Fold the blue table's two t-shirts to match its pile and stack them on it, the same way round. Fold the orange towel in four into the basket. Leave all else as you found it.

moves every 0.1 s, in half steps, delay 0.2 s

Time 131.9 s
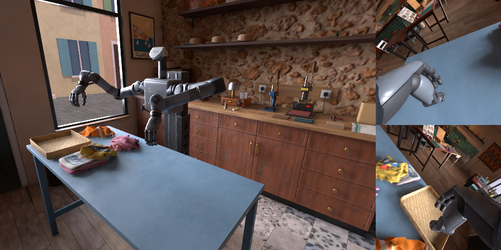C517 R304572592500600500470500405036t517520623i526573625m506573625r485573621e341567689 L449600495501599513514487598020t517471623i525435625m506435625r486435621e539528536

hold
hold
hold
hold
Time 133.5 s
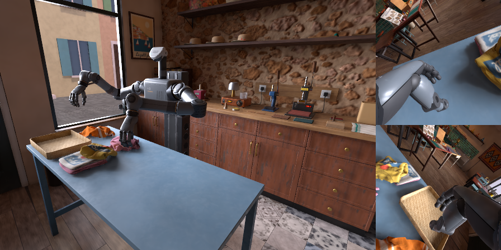C517 R304572593500600500469500405036t517520623i526573625m506573625r485573621e341567689 L412599496505597523522477595055t517489624i527418625m506418625r484418621e504559515

L410508504512506499500
L411514503512508499500
L414520504512508499500
L422534507513506497500
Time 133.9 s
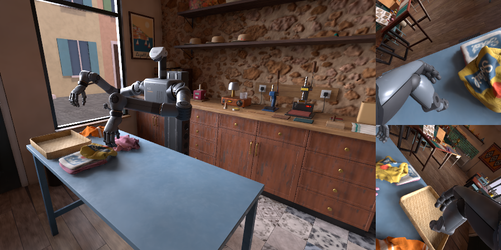C517 R304572593500600500469500405036t517520623i526573625m506573625r485573621e341567689 L389601497509594532527467590055t517489624i527418625m506418625r484418621e483562513

L433546512513506497500
L463548511507504499500
L492542509
L504526505
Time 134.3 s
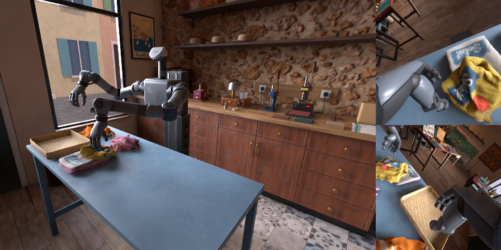C517 R304572593500600500469500405036t517520623i526573625m506573625r485573621e341567689 L376608499513591539530459586055t517489624i527418625m506418625r484418621e468564516

hold
L503502500500500500500
hold
L500502500
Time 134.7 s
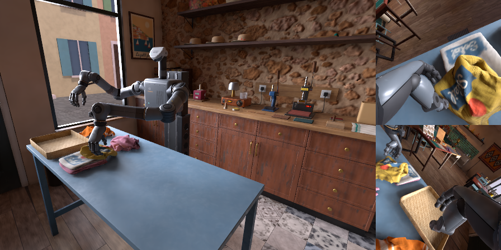C517 R304572593500600500470500405036t517520623i526573625m506573625r485573621e341567689 L376613500513591539530459586055t517489624i527418625m506418625r484418621e468566517

L501512502
L502522503
L502528503
L501528504
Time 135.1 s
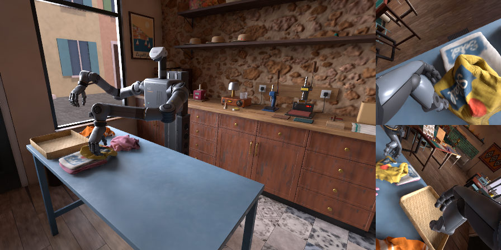C517 R304572593500600500470500405036t517520623i526573625m506573625r485573621e341567689 L376615500513591539530459586055t517489624i527418625m506418625r484418621e468567517

L501528504
L501526504
L502516503
L501504502
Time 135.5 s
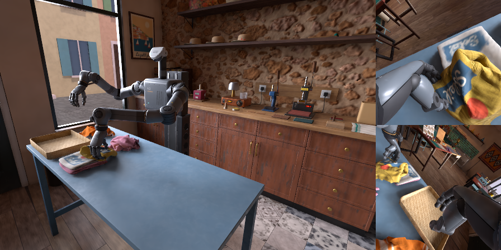C517 R304572593500600500470500405036t517520623i526573625m506573625r485573621e341567689 L376621501513591539530459586055t517489624i527418625m506418625r484418621e469570518

hold
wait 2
Lt500496500i500502500m500503500r500503500
Lt500494500i500505500m500505500r500505500
Lm500505500
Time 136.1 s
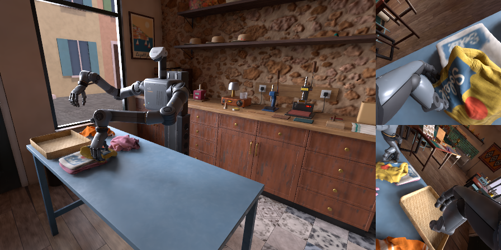C517 R304572593500600500470500405036t517520623i526573625m506573625r485573621e341567689 L376622501513591539530459586054t517488624i527418625m506418625r484418621e469570518

Lt500496500i500505500m500505500r500505500
Lt500496500i499505500m500505500r500505500
Lt500496500i499506500m500505500r500505500
Lt500496500i499506500m500505500r500505500
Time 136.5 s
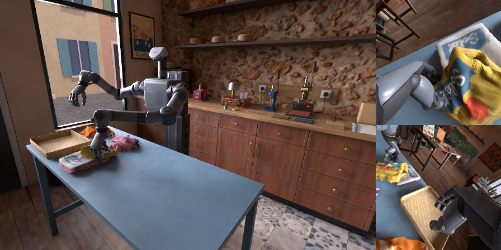C517 R304572593500600500470500405036t517520623i526573625m506573625r485573621e341567689 L376622501513591539530459586042t517483624i526424625m506424625r485424621e469570518

Lt500496500i499506500m500505500r500505500
Lt500496500i499507500m500505500r500505500
Lt500496500i499507500m500505500r500505500
Lt500496500i499507500m500505500r500505500
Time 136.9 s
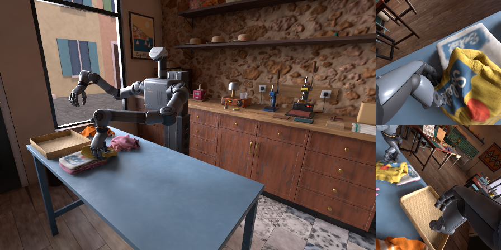C517 R304572593500600500470500405036t517520623i526573625m506573625r485573621e341567689 L376622501513591539530459586029t517477624i525432625m506431625r485431621e469570518

Lt500495500i499507500m500505500r500505500
Lt500495500i499507499m500505500r500505500
Lt500495500i499508499m500505500r500505500
Lt500495500i499507500m500505500r500505500
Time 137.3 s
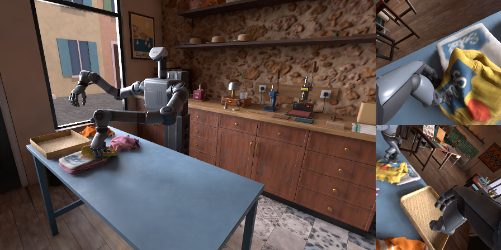C517 R304572593500600500470500405036t517520623i526573625m506573625r485573621e341567689 L376622501513591539530459586017t517472624i525440625m506438625r486437621e469570518

Lt500494500i499506500m500506500r500505500
Lt500494500i499507500m500506500r500505500
Lt500493500i499508499m500506500r500505500
Lt500492499m500506499r500505500
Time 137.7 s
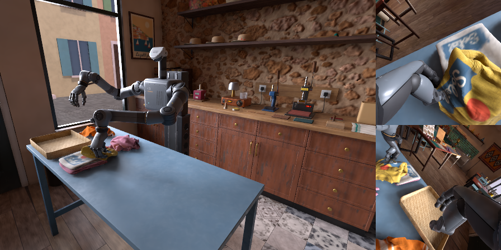C517 R304572593500600500470500405036t517520623i526573625m506573625r485573621e341567689 L376622501513591539530459586007t516469625i524446626m506444625r487443621e469570518

Lt501496499m500507499r500505500
Li500503499m500507499r500505500
Lt501487497i500506498m500503498r500505500
Lt503472491i499513495m500505496
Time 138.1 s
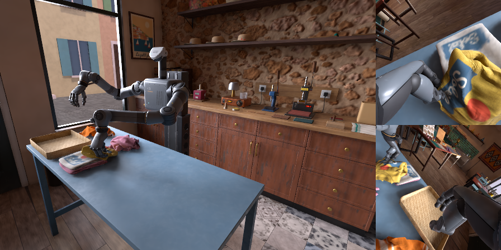C517 R304572593500600500470500405036t517520623i526573625m506573625r485573621e341567689 L376622501513591539530459586005t516471625i524449625m506448626r487449621e469570518

Lt505461484i498520491m500509494
Lt506458481i498522489m500511494
hold
hold
hold
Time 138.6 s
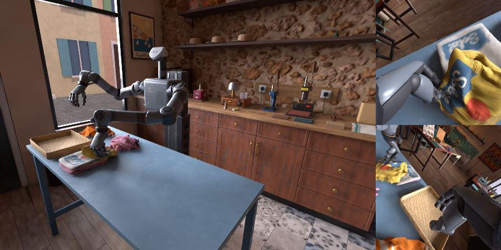C517 R304572593500600500470500405036t517520623i526573625m506573625r485573621e341567689 L376622501513591539530459586003t516467625i524449625m506447625r487451621e469570518

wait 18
L502496496498504501500e504490495
L502490493498510501500
L505484486497516502500
L504480482497518502500
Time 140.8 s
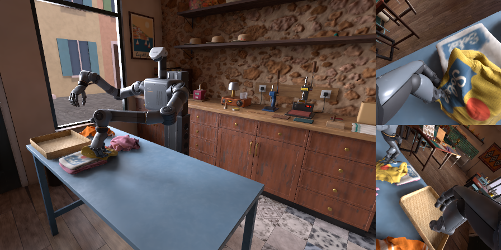C517 R304572593500600500470500405036t517520623i526573625m506573625r485573621e341567689 L376621501514591538532459585003t516466625i524448626m506447625r487451622e470568517

L502478480494520502500
L502480480494522502500
L502482480495522504500
L501484482497520502500
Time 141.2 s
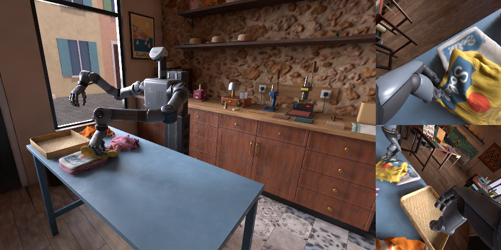C517 R304572593500600500469500405036t517520623i526573625m506573625r485573621e341567689 L377617497517593533545463581002t517466625i524447626m506447625r487451622e471566516

L499488483497520502500
L499490483495522504500
L499492483495522504500
L496492482495522504500
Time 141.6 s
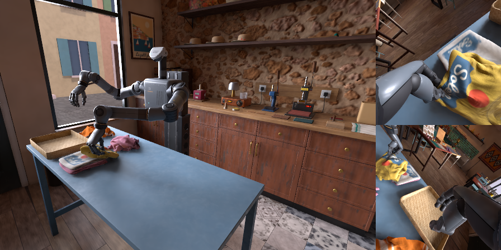C517 R304572593500600500469500405036t517520623i526573625m506573625r485573621e341567689 L377614492521594526560467573002t517466625i524447626m506447625r487451621e472564515

L496492482498520504500i498525488
L495492481498520504500
L494494482495522504500
L492494483496522505500
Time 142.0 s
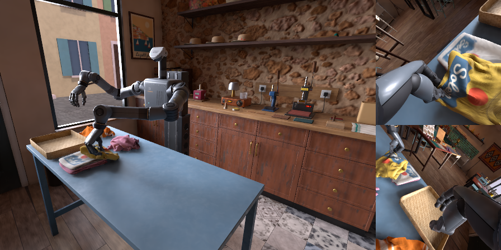C517 R304572593500600500470500405036t517520623i526573625m506573625r485573621e341567689 L377613488522595521570470564002t517466625i524447626m506447625r487451621e473563515

L492494481496522505500
L492496481495520504500
L492498486497516502500
L494500492500512503500
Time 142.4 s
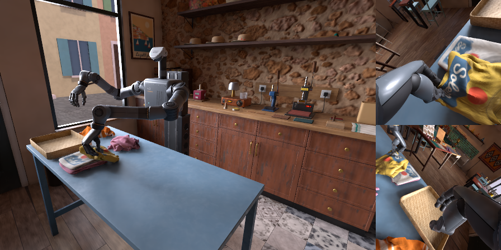C517 R304572593500600500470500405036t517520623i526573625m506573625r485573621e341567689 L375611483522597513582474551002t518466625i524447626m506447625r487451621e472562515

L498500494
hold
hold
hold
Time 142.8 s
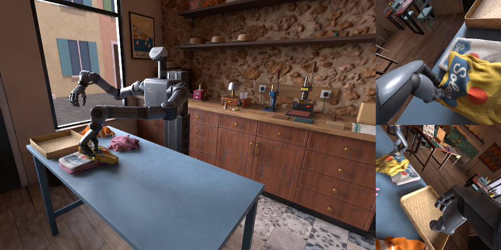C517 R304572593500600500470500405036t517520623i526573625m506573625r485573621e341567689 L374611482521597512585475547002t518466625i524447626m506447625r487451621e471562515

hold
hold
L500498500500502500500
hold
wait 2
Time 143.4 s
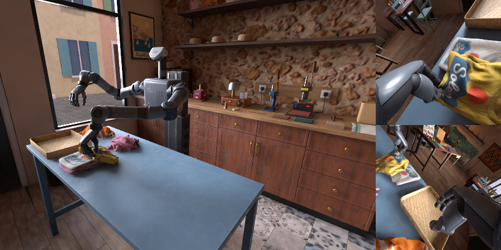C517 R304572593500600500470500405036t517520623i526573625m506573625r485573621e341567689 L374611482522597512585475547002t518466625i524447626m506447625r487451621e471562515

hold
R508500481t500498500i500503500m500503500r500503500
R519502460503498500500t500493500i501507500m500507500r499508500
R529506437506496498500
R537510421506494498500 L502502499
R539510414506494498500
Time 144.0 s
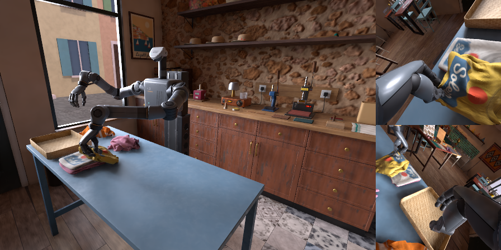C517 R307573587500600501470501404044t517517624i526577625m506577625r485578621e337564685 L374611482522597512585475547002t518466625i524447626m506447625r487451621e471562515

R540512411506496498500
R541514412504496499500
R541516412504494499500
R541518412506494498500
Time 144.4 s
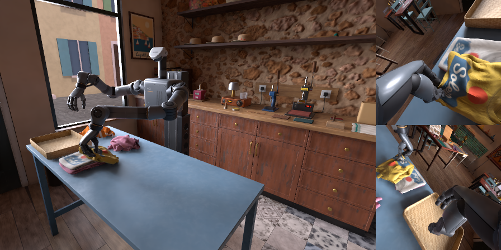C517 R315575569502600507474507404050t517514623i527580625m506580625r484580621e331561669 L374611482522597512585475547002t518466625i524447626m506447625r487451621e471562515

R542518414506496498500
R542520414504496499500
R542520414504494499500
R542520417504494499500
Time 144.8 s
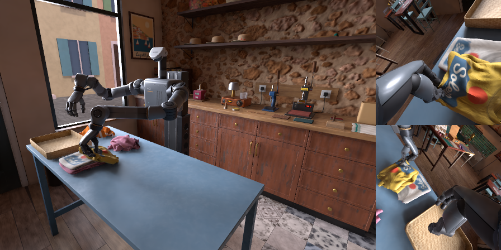C517 R324579550503599512478513403050t517514623i527580625m506580625r484580621e330563648 L374611482522597512585475547002t518466625i524447626m506447625r487451621e471562515

R540522418504496499500
R542524417506496498500
R542526417507498499500
R542528417507500499500
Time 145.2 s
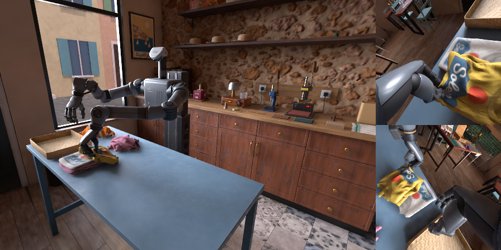C517 R333584532503598517482517403050t517514623i527580625m506580625r484580621e333563629 L374611482522597512585475547002t518466625i524447626m506447625r487451621e471562515

R540530418506500498500
R540534418506500498500
R540538421506500498500
R540538421507500499500
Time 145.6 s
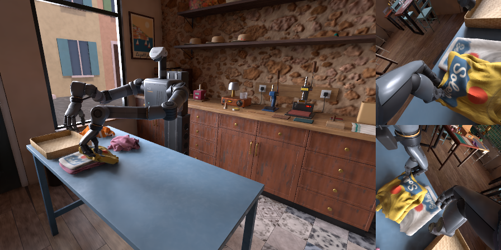C517 R343592511504597524483525405050t517514623i527580625m506580625r484580621e342561610 L374611482522597512585475547002t518466625i524447626m506447625r487451621e471562515

R538538425507500499500
R532532437504500499500
R523524454502500499500
R510512477
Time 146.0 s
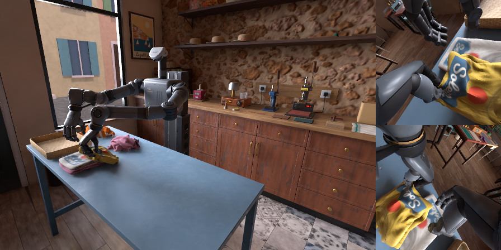C517 R351599496505595530483531406050t517514623i527580625m506580625r484580621e357556593 L374611482522597512585475547002t518466625i524447626m506447625r487451621e471562515

R501504494
hold
hold
hold
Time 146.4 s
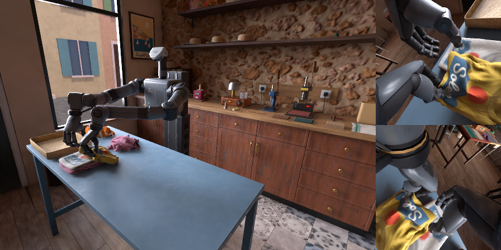C517 R352601493505595530483531406050t517514623i527580625m506580625r484580621e361555590 L374611482522597512585475547002t518466625i524447626m506447625r487451621e471562515

hold
R505514504500502500500
R511528504500504500500
R514534505
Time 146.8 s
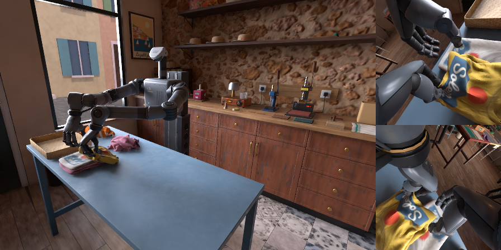C517 R353602493505595530483530406050t517514623i527580625m506580625r484580621e361556591 L374611482521597512585475547002t518466625i524447626m506447625r487451621e471562515

R514534505500502500500
R512534506500504500500
R512530503
R507520502
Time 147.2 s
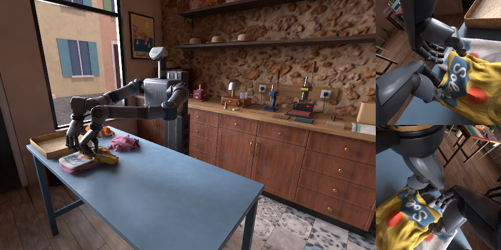C517 R356610494506595530480530407050t517514623i527580625m506580625r484580621e361561592 L374611482522597512585475547002t518466625i524447626m506447625r487451621e471562515

hold
hold
hold
Rt500504500i500497500m500497500r500497500
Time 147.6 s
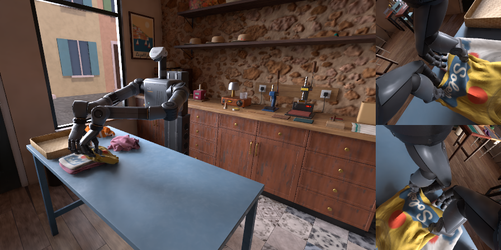C517 R357612494507595530480531407050t517514623i527579625m506580625r484580621e361562592 L374612482521597511585476547002t518466625i524447626m506447625r487451621e472562515

Rt500506500i500495500m500495500r500495500
R502500499500500503500i499495500m500495500r500495500
Rt500504500i499494500m500495500r500495500
Rt500504500i499494500m500495500r501494500
R501500502i499494500m500495500r501494500
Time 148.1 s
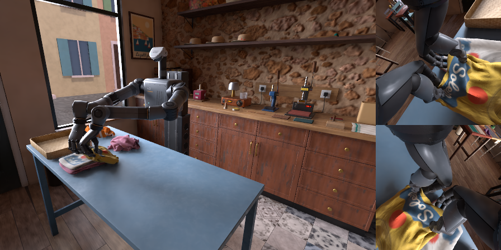C517 R357612494507595531480532407038t517519623i526574625m506574625r485575621e361562592 L374611482521597511585476546002t518466625i524447626m506447625r487451621e472562515

Rt500504500i499494500m500495500r501494500
Rt500504500i499494500m500495500r501494500
Rt500504500i499494500m500495500r501494500
Rt500504500i499494500m500495500r501494499
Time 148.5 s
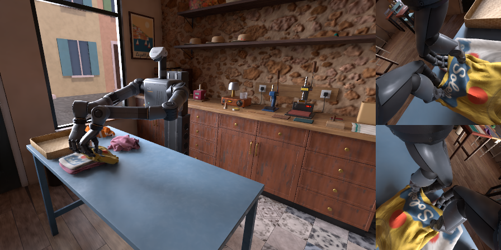C517 R357612494507595531480532407027t517523624i525566625m506568625r486567621e361562592 L374611482521597511585477546002t518466625i524447626m506447625r487451621e472562515

Rt500504500i499493500m500495500r501494499
Rt499504500i499493500m500495500r501494500
Rt499505500i499493499m500495500
Rt500505500i499493499m500494500r500495500
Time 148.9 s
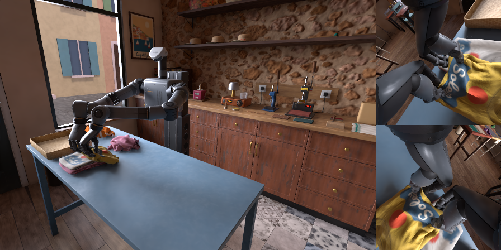C517 R357612494507595531480532407015t517528624i524558625m506561625r486559621e361562592 L374611482521597511585477546002t518466625i524447626m506447625r487451621e472562515

Rt500506500i499493500m500494500r501494500
Rt500507500m500494500
Rt500508499i499493498m500494499r500495500
Rt501504499m500493499r501494500
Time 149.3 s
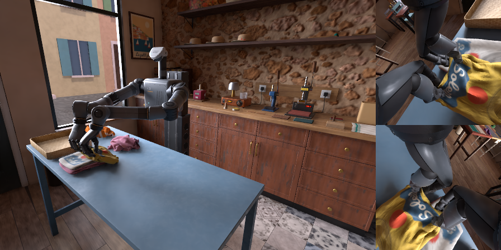C517 R357612494507595531480532407008t516531625i524554626m506556625r487554621e361562592 L374611482521597511586477546002t518466625i524447626m506447625r487451621e472562515

Ri500497499m500493499
Rt501507499i500497499m500498499
Rt502521494i499490496m500496497
Rt504533488i499483493m500493495
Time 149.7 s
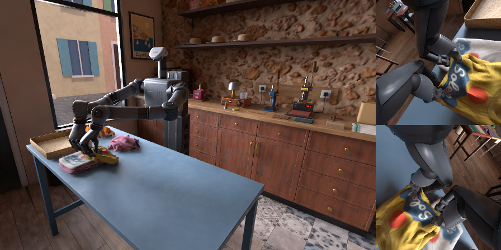C517 R357612494507595531480532407007t516529625i524553625m506552626r487548621e361562592 L374611482521597511586477546002t518466625i524447626m506447625r487451621e472562515

Rt505540481i498477489m500489493
hold
hold
Rm500488494
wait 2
Rr500499499
Ri498476489
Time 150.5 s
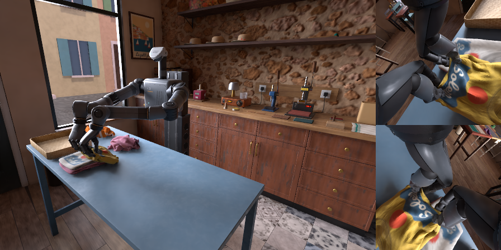C517 R357612494507595531480532407004t516533624i524553626m506554625r487549621e361562592 L374611482521597511586477546002t518466625i524447626m506447625r487451621e472562515

hold
Rm500487494
Rt506539482
hold
hold
Rm500487493
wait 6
R500492503494502502500 L506488498503498500500
R499482508488504501500 L515474496504498505500
R496470518483508501500 L524458494503498510500
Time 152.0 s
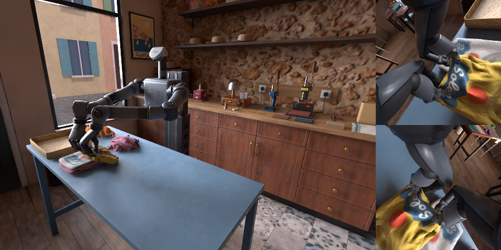C517 R357611494508595530479531407004t516533624i524553626m506553626r487549621e360562593 L374611482520597511586477547002t518466625i524447626m506447625r487451621e472562515

R498458524479510499500 L528446496503500513500e548484490
R501452527482508499500e454512548 L524442504500498513500e545480490
R502448529486506501500 L520442512497498510500
R503446530491506502500 L519444518496498505500
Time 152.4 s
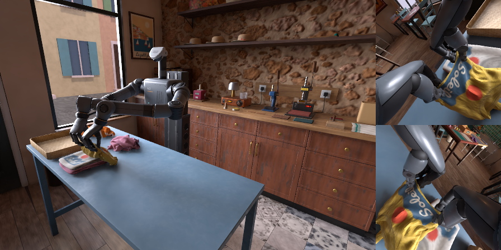C517 R358603498510598516474518405004t516533624i524553626m506553626r487549621e351567602 L379600482511599512587485547002t518465624i524446626m506447625r487452621e482559513

R505444529495504504500i498475488 L519444521495496504500
R508444529496504505500 L517444522495496504500
R509444531496502505500 L518446524495498504500
R506444534496502505500 L518446526495498504500
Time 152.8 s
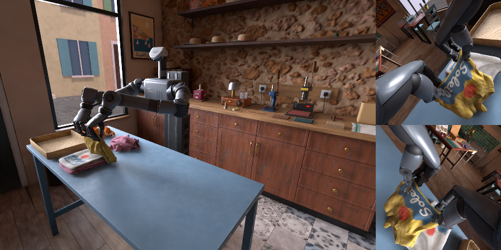C517 R360589505507599509470510405004t516533624i524553626m506553626r487549621e346566608 L382587488506600508586491550002t518465624i524446626m506447625r487452621e488556512

R504444535496502505500 L516446528494498502500
R502446539495502506500 L512448531494498502500
R499446541495502506500 L510448535494500505500
R496450544495500506500 L507452538494500505500
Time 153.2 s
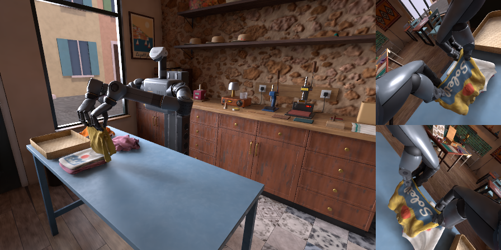C517 R362577512503600504469505405004t516534624i524554626m506554626r487549621e342564612 L384575495502600504586496551002t518465624i524445626m506447625r487452621e492552512

R494454545496500505500 L505456536495500504500
R492464539498500504500 L503464530497500502500
R492474529498500504500 L502474522496500501500
R491486515 L503486510
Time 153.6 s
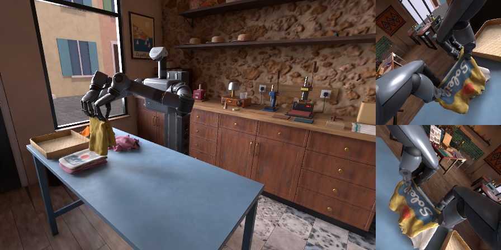C517 R362569520501600500469500405004t516534624i524554626m506554626r487549621e339563617 L385567502499600500586500551002t518464624i524445626m506447625r487452621e493550512

R494496505
hold
hold
hold
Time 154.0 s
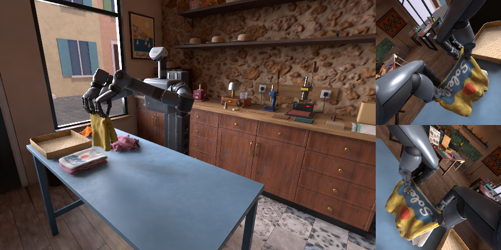C517 R362567521500600499469499405004t516534624i524554626m506554626r487549621e338563618 L385565504499600499586501551002t518464624i524445626m506447625r487452621e492549511

hold
hold
hold
hold
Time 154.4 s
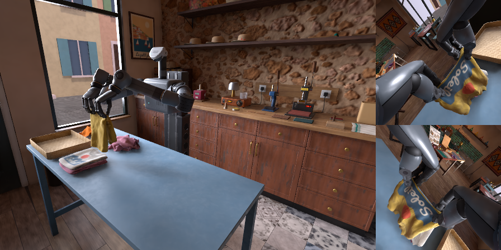C517 R362567521500600499469499405004t516534624i524554626m506554626r487549621e338563618 L384565504499600499586501551002t518464624i524445626m506447625r487452621e492549511

hold
hold
hold
hold
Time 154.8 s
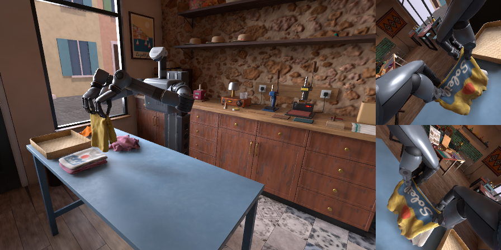C517 R362567521500600499469499405004t516534624i524554626m506554626r487549621e338563618 L385565504499600499586501551002t518464624i524445626m506447625r487452621e492549511

hold
hold
hold
hold
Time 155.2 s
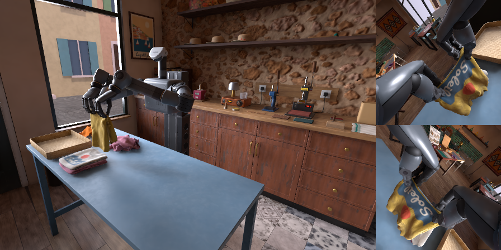C517 R362567521500600499469499405004t516534624i524554626m506554626r487549621e338563618 L385565504499600499586501551002t518464624i524445626m506447625r487452621e492549511

hold
hold
hold
hold
